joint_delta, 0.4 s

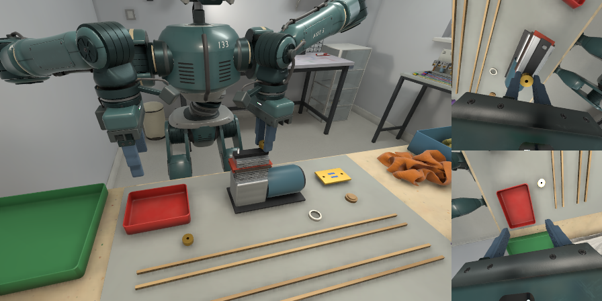R joints 102 42 -88 94 -80 99 -36, 481 -196 1018, 0 1 -100, 100 -1 0, 74. L joints 121 24 -116 97 117 -76 167, 453 89 997, 0 0 -100, -97 -24 0, 25. Torso joints 348. Base. Camera 868 -106 1279, -81 19 -56, 23 97 0

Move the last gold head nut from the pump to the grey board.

L503500501494503494504490 B500500500
